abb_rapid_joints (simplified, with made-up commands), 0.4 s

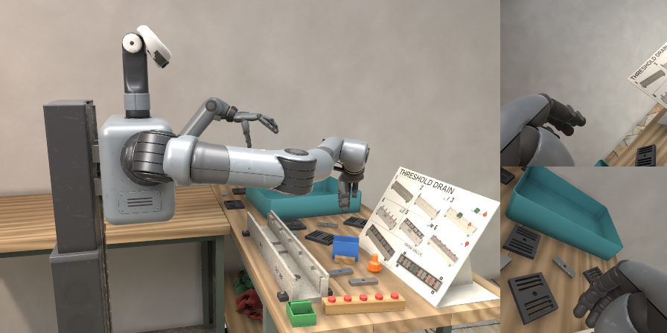R joints 77 34 -67 74 91 -53 -14, 673 44 159, 1 2 -100, 42 91 2, 24, tips 17 26 123, 25 67 125, 6 67 124, -13 40 67. L joints -1 48 39 127 76 -74 -8, 507 420 330, 48 -17 -86, -81 30 -50, 96, tips 17 13 122, 29 -106 123, 6 -107 125, -18 -107 121. Torso joints 657. Base. Camera 57 -1111 565, 25 94 -21, 97 -25 0
T_ROB_R: MoveAbsJ [77.0,33.6,-67.2,74.3,90.7,-53.2,-13.5], v10, fine, tool0;
T_ROB_R: g_MoveTo 24.3;
T_ROB_R: Set_thumb [16.6,26.2,123.4];
T_ROB_R: Set_index [25.4,67.2,124.7];
T_ROB_R: Set_middle [5.6,66.7,124.4];
T_ROB_R: Set_ring [-13.1,40.2,66.8];
T_ROB_L: MoveAbsJ [-0.8,47.8,39.2,126.7,76.3,-73.5,-7.9], v10, fine, tool0;
T_ROB_L: g_MoveTo 96.0;
T_ROB_L: Set_thumb [16.9,12.7,122.0];
T_ROB_L: Set_index [29.1,-106.0,123.5];
T_ROB_L: Set_middle [5.6,-106.9,124.6];
T_ROB_L: Set_ring [-18.0,-107.0,121.0];
Set_torso [656.7];
Set_base [0.0,0.0,0.0];

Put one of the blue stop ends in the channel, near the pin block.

T_ROB_R: MoveAbsJ [75.3,35.0,-67.5,75.9,89.7,-52.0,-13.1], v50, fine, tool0;
T_ROB_R: g_MoveTo 24.5;
T_ROB_R: Set_thumb [16.3,26.0,123.2];
T_ROB_R: Set_index [25.3,67.4,124.7];
T_ROB_R: Set_middle [5.6,66.9,124.5];
T_ROB_R: Set_ring [-13.1,40.0,67.1];
T_ROB_L: MoveAbsJ [-0.8,47.9,39.1,126.8,76.2,-73.5,-7.8], v10, fine, tool0;
